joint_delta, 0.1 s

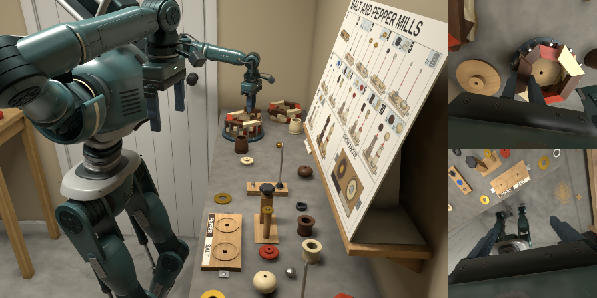R joints 139 52 -101 123 -50 97 -109, 300 -184 366, 0 0 -100, 0 -100 0, 110. L joints 96 102 -106 94 -92 80 -21, 296 595 100, 0 0 -100, -22 -97 0, 23. Torso joints 454. Base. Camera 646 -853 662, -28 85 -45, 95 31 0

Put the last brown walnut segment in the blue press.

L495504501494496494471477 B500500500
